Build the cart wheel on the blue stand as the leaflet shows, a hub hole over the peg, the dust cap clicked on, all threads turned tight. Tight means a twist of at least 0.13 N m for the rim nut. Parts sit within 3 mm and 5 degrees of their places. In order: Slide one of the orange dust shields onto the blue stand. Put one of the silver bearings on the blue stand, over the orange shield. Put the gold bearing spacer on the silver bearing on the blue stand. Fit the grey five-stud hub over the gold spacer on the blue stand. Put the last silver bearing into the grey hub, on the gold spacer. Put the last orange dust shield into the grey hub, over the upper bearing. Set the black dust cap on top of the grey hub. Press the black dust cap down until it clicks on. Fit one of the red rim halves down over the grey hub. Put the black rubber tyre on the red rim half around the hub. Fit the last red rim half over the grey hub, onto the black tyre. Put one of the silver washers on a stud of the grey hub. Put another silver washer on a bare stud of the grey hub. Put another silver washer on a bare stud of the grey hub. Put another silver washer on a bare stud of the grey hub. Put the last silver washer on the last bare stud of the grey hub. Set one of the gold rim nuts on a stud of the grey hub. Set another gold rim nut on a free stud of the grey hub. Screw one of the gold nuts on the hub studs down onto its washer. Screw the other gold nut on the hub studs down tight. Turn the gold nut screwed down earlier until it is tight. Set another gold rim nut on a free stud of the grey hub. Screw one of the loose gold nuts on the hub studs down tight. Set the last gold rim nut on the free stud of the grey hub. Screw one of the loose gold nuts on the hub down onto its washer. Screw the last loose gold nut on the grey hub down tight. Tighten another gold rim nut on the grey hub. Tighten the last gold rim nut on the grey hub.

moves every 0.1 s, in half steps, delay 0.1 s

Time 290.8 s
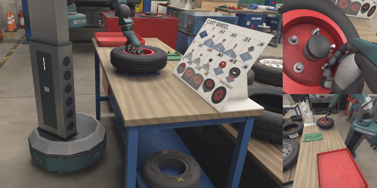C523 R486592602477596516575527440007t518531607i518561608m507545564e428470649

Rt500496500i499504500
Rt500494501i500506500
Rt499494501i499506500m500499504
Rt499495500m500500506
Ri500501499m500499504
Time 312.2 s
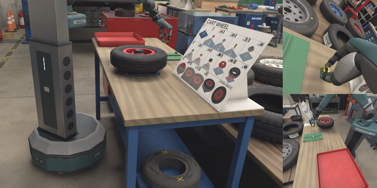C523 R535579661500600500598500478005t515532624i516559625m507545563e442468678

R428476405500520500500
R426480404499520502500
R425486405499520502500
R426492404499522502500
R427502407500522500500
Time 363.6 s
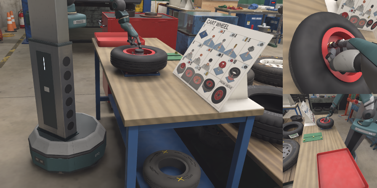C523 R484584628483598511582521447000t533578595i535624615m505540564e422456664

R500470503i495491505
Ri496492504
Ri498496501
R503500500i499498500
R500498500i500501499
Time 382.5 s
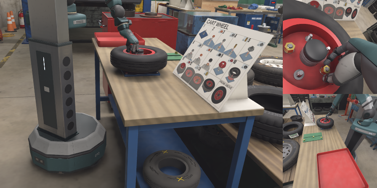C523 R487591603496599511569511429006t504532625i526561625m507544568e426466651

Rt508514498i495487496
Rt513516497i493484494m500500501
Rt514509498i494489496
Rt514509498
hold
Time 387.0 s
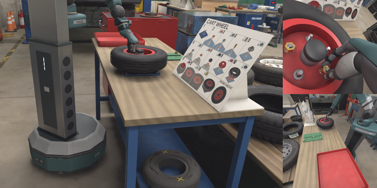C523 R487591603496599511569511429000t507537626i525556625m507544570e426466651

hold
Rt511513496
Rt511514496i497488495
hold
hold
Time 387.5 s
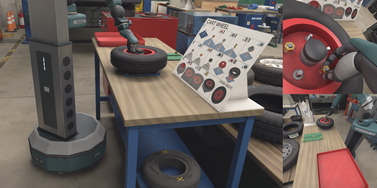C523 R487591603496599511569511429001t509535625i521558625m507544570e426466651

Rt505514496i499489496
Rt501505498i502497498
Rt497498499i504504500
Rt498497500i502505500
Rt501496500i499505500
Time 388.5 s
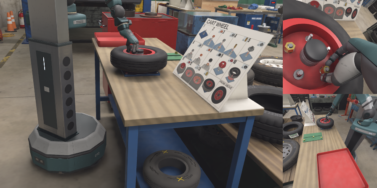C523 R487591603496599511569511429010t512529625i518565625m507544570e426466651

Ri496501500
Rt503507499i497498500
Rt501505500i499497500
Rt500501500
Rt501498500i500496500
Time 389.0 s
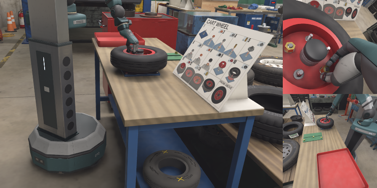C523 R487591603496599511569511429007t514531625i515564625m506544574e426466651

Rt501505499i500497499
Rt501513497i501492498m500500497
Rt502515496i502491497
Rt501510497i501494498m500500497
Rm500500497
Ri501493498m500500497
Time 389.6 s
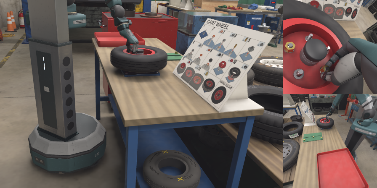C523 R487591603496599511569511429006t514533624i516562625m506544571e426466651

Rm500500497
Rm500500497
Rt502509498m500500497
hold
Rm500500497
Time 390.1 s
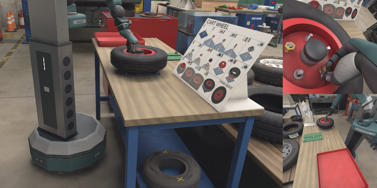C523 R487591603496599511569511429006t514533624i516562625m506544566e426466651

hold
hold
Rm500501498
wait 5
Rt501511497i501489497m500500501
Rt500498500i500502500m500500502
Rt499495500i501505500m500500503
Rt495496500i505504500
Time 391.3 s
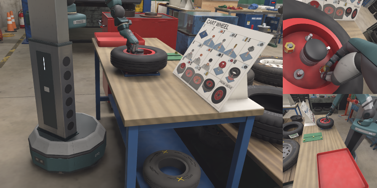C523 R487591603496599511569511429008t514532624i516563625m506545564e426466651

Rt490501500i510500500m500500503
Rt487505500i512495500
Rt490508500i509493500
Rt498509500i503491499m500500501
Rt506513498i496488497
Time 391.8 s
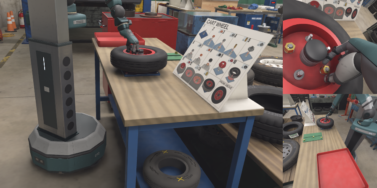C523 R488591603496599511569511429004t503534625i529561625m506545567e426466651

Rt512515497i493485495m500500501
Rt514509498i494489496
Rm500500501
Ri495490496
hold
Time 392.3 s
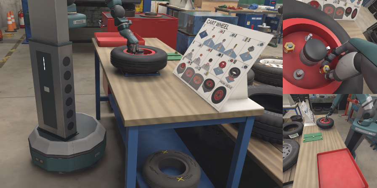C523 R487591603496599511569511429000t506537625i526557625m506545568e426466651

hold
Ri497490496m500500501
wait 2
Rt510512497
Rt507514496i497488495
Rt502507498i499495498
Rt496499499i502503499
Rt496496500i504505500
Rt499495500i501506500
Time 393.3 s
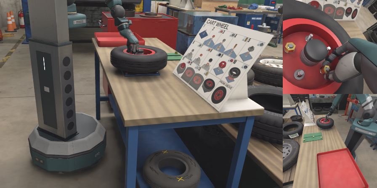C523 R487591603496599511569511429002t505535624i525559624m506545570e426466651

Rt504494500i496506501
Rt508495500i491505500
Rt509496500i491503500
Rt500501500i500499500m500500501
Rt504498500i497500500m500499504
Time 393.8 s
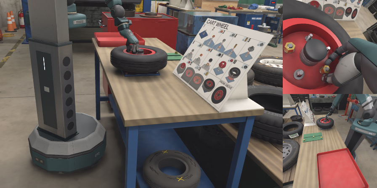C523 R487591603496599511569511429012t511529624i519566625m506545570e426466651

Ri497500500m500499504
R500498500i497501501
R500480500i498501500m500499502
R500460500t501499500i499500500
R499452502
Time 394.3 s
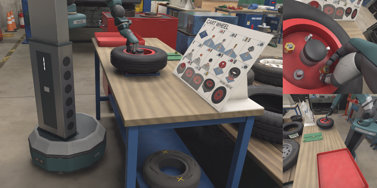C523 R488588603496599511569511429013t514527625i516567625m506544574e424464652

R500458500
R500474500
hold
hold
hold
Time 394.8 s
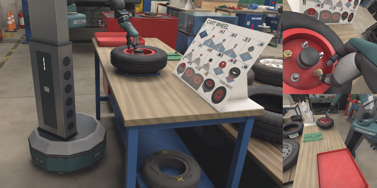C523 R487581603496599511569511429013t515527625i515567625m506543575e422461654

R507476511500498500500t500498500i500502500
R517454524498494499500
R535450552498486499500
R553462577498480499500
R566480590498476499500
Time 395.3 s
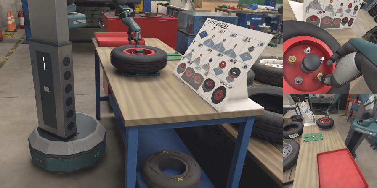C523 R492573610496599510574510433016t515525625i515568625m506543575e421457661

R569494595498474499500
R570508598498474499500
R568516600498474499500
R568520597497476497500
R568522597498476496500
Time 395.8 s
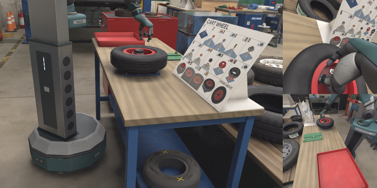C523 R509574633495600507587508452016t515525625i515569625m506543575e429459669

R567526598500476497500
R567528598498476499500
R567530596498478496500
R565530594498478496500
R564530596498478496500
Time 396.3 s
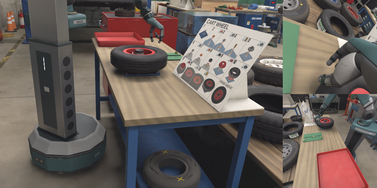C523 R526581657496600504595505470016t515525625i515569625m506543575e440466677

R565532597500480497500
R565534597500480497500
R565532594500480497500
R564530593498480496500
R564530593498482496500
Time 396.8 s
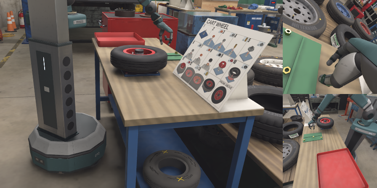C523 R542588678497600502599504487016t515525625i515569625m506543575e449476684

R565530594498482496500
R565528594500484497500
R562524592500484497500
R557522585498486496500
R544516567498488496500
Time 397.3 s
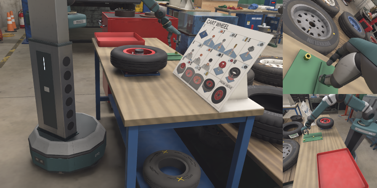C523 R560596703498600500600502504016t515525625i515569625m506543575e459496696

R530510545500494497500
R515502523
R505500509501500498500
hold
hold
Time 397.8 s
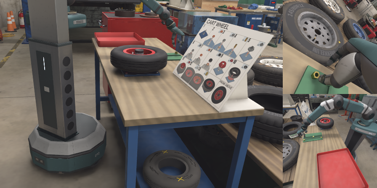C523 R566598711500600500600500508016t515525625i515569625m506543575e461501699

R497526500
R494552498
R496560499
R498544499
R499524502
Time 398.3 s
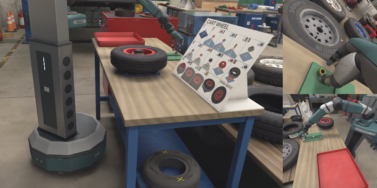C523 R565607711500600500600500508016t515525625i515569625m506543575e462508699

hold
hold
hold
Rt500506500i500495500
hold
Rt500506500i500495500
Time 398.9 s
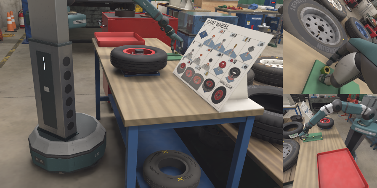C523 R565609711500600500600500508013t515527625i515567625m506543575e462508699

Rt500505500i500495500
Rt500505500i500495500
Rt500501500i500499500
Rt501504499i501496499m500500499
Rt500508497i501492497m500500497
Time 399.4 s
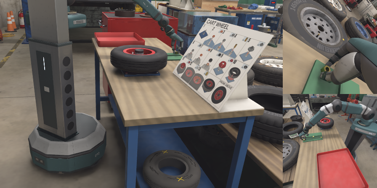C523 R565609711500600500600500508006t515532625i515562626m506543575e462508699

Rt501510496i502490496
Rm500500497
Rt500511497i501490497m500500497
Rm500500497
Rm500500497
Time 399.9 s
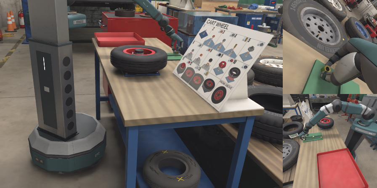C523 R565609711500600500600500508004t515533624i516561625m506543570e462508699

Ri502490497m500500497
hold
R498488499t501510497m500500497
R498464499
R500442500m500500497
R500428500
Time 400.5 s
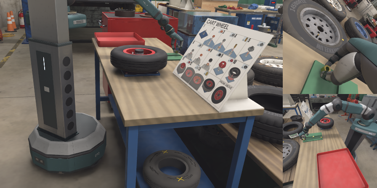C523 R565604711500600500600500508004t515534624i516561625m507544566e461504699

R500432500
R500442500m500501498
R500462500
hold
hold
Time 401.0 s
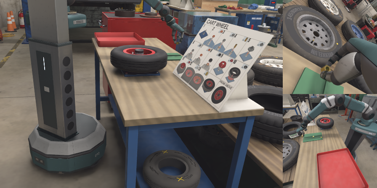C523 R565591711500600500600500508004t516534624i516561625m507545563e459496699

hold
hold
B500500504
B500500514
B500500529
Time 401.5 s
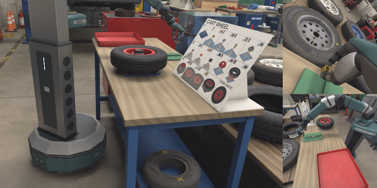C523 R564591714500600500600500509004t516534624i516561625m507545562e459496700

R497498503 B500500544
R497498503 B500500557
B500500567
R499500502 B500500574
B500500577
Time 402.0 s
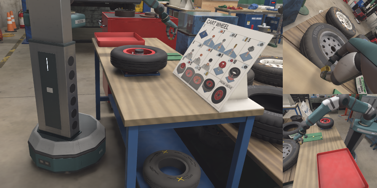C523 R553590753500600500596500529004t515534624i516561625m507545562e452495717

R499500502498498499500 B500500576
R500500500 B500500572
R500500500500500500500 B500500565
B500500554
R501500498 B500500540
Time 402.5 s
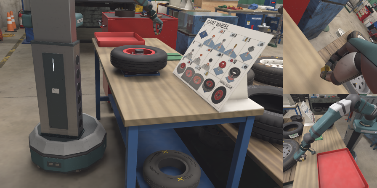C523 R529591795500600500585500552004t515534624i516561625m507545562e441495736

B500500525
R501500498
R501500498 B495500503
B486500503
B475500508
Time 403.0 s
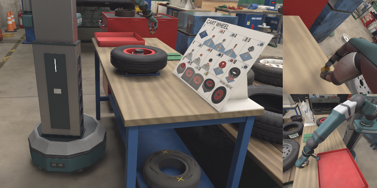C523 R524591800500600500583500556004t515534624i516561625m507545562e438496737

B465500511
B457499515
B449499517
B442499519
B436499519
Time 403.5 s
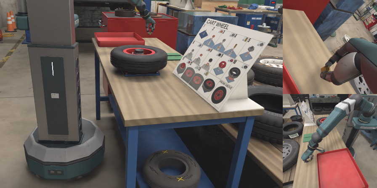C523 R517591785500600500580500560004t515534624i516561625m507545562e435496718

R500498500 B432499523
B429498524
B428498524
B427498524
B428498522
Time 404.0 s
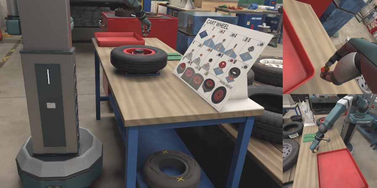C523 R508590761500600500574500567004t515534624i516561625m507545562e432496687

B430498522
B434499520
B440499518
R501500498 B446499518
R500500500 B454499516
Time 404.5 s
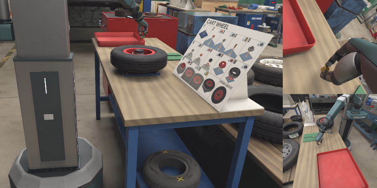C523 R502590738500600500569500572004t515534624i516561625m507545562e431496658

B462499512
B471500509
B481500505
B491500503
hold
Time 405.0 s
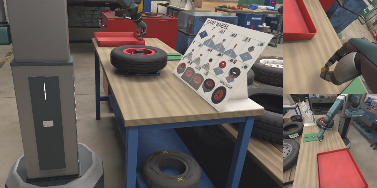C523 R501590728500600500567500574004t515534624i516561625m507545562e432495647

hold
hold
hold
hold
hold
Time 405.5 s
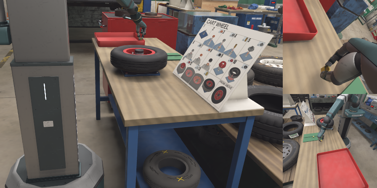C523 R500590728500600500567500574004t515534624i516561625m507545562e432496647

R500496472500502500500
R501490439500506500500
R502482409500510500500
R502478393500512500500
R501474385500514500500
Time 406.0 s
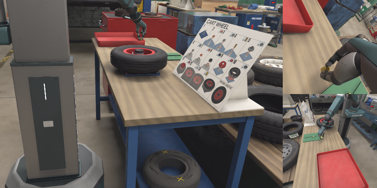C523 R500588712501600500571499570004t515534624i516561625m507545562e431483639

R504470382499516502500
R504466382499516502500
R505466383499516502500
R504466382499516502500
R505466380499516502500
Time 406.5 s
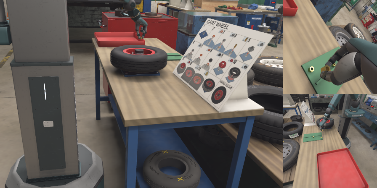C523 R500580683500600501580499559004t515534624i516561625m507545562e428466624

R505466380499518502500
R505468380499520502500
R505472380499520502500
R506474379498520499500
R506480376498522499500
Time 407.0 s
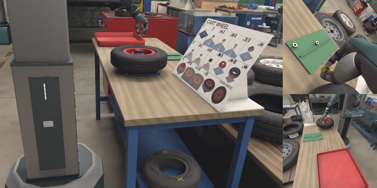C523 R500572653500600500589499545004t515534624i516561625m507545562e423455610

R506484376499524502500
R506492376499524502500
R506500376499524502500
R506510373499526502500
R506520376500526500500
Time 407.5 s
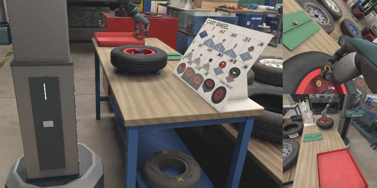C523 R501571623500600500597500524004t515534624i516561625m507545562e419450598

R504530382498524499500
R503536392498522499500
R503534414499518502500
R504526441499512502500
R502514468500506500500
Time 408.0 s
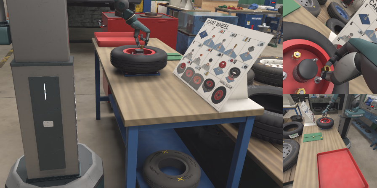C523 R501578600500600500600500507004t515534624i516561625m507545562e424452590

hold
hold
R500500497
R501500498500500500500
hold
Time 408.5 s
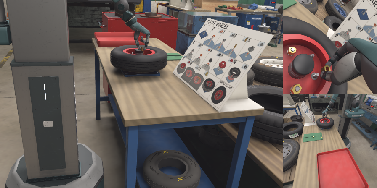C523 R501579598500600500600500506004t515534624i516561625m507545562e425453590

hold
hold
R501500498
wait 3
R496514502497496500500
R493528502494492501500
R494534501496492499500
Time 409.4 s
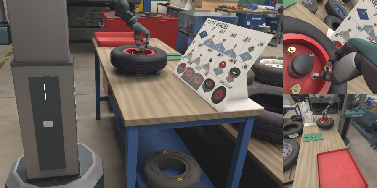C523 R501581598500600499600500508004t515534624i516561625m507545562e426454590

R497528500
R499520502498498499500
R500514500
R500510500
R500510500
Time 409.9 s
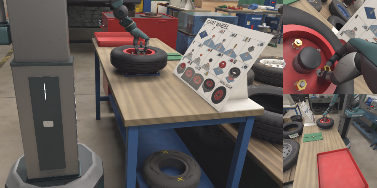C523 R501587598501600497599500511004t515534624i516561625m507545562e430457590

R500508500t501509498i501489497
R500506500
hold
hold
hold
